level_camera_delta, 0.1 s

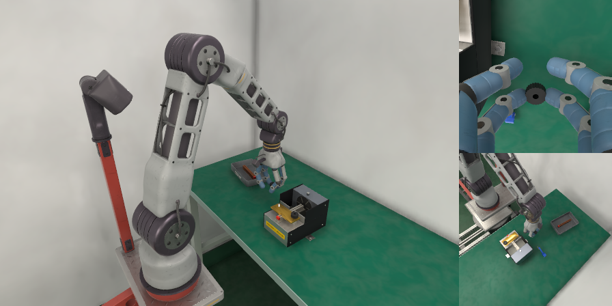R 131 617 932, 1 100 1, -70 0 72, 23, tips 19 -20 147, 18 19 147, -18 17 147, -18 -17 148. Base. Camera 715, -1 46 89, 100 3 0

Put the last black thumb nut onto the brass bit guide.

R504473476499467500499t500500500i500500500m500484493r500518493 B500500500
